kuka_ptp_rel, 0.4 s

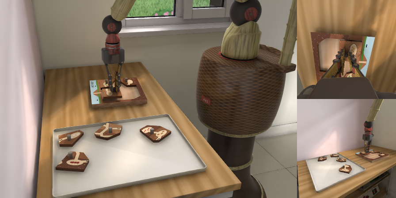R joints 26 25 34 89 0 31 -105, 540 -247 69, 1 0 -100, 98 -20 1, 12. Torso joints 249. Base. Camera 1025 872 594, -46 -77 -44, -86 51 1

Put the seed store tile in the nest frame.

PTP_REL {A1 -0.03, A2 0.51, A3 -0.01, A4 -0.40, A5 -0.02, A6 0.01, A7 -0.45}
GRIP(0.0)
